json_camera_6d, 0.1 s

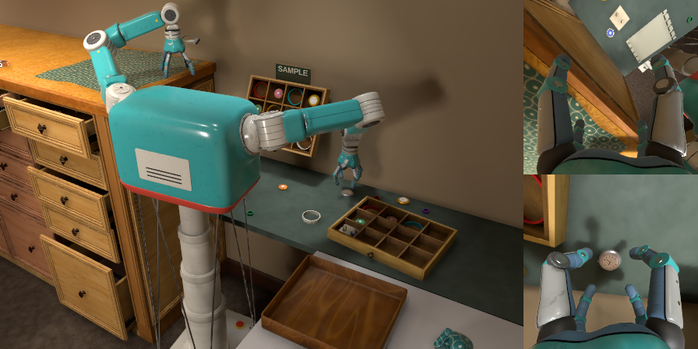R 335 24 1841, 1 87 50, -37 -46 81, 70, tips 0 -42 123, 42 0 123, 0 42 123, -42 0 123. L -330 -407 1837, 2 87 50, 90 20 -38, 126, tips 0 73 123, 73 0 123, 0 -73 123, -73 0 123. Base. Camera 1021, -2 -87 -50
{"right": {"position": [0.335, 0.024, 1.841], "rotation": [-0.927, 0.195, -0.320, -0.374, -0.458, 0.806], "gripper": 0.070, "thumb": [0.000, -0.042, 0.123], "index": [0.042, 0.000, 0.123], "middle": [0.000, 0.042, 0.123], "ring": [-0.042, 0.000, 0.123]}, "left": {"position": [-0.330, -0.407, 1.837], "rotation": [0.434, -0.456, 0.777, 0.901, 0.201, -0.384], "gripper": 0.126, "thumb": [0.000, 0.073, 0.123], "index": [0.073, 0.000, 0.123], "middle": [0.000, -0.073, 0.123], "ring": [-0.073, 0.000, 0.123]}, "base": [0.000, 0.000, 0.000]}

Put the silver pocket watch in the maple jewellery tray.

{"right": {"position": [0.340, 0.031, 1.857], "rotation": [-0.900, 0.225, -0.375, -0.437, -0.441, 0.784], "gripper": 0.061, "thumb": [0.000, -0.037, 0.123], "index": [0.037, 0.000, 0.123], "middle": [0.000, 0.037, 0.123], "ring": [-0.037, 0.000, 0.123]}, "left": {"position": [-0.330, -0.407, 1.838], "rotation": [0.434, -0.457, 0.777, 0.901, 0.201, -0.384], "gripper": 0.126, "thumb": [0.000, 0.073, 0.123], "index": [0.073, 0.000, 0.123], "middle": [0.000, -0.073, 0.123], "ring": [-0.073, 0.000, 0.123]}, "base": [0.000, 0.000, 0.000]}
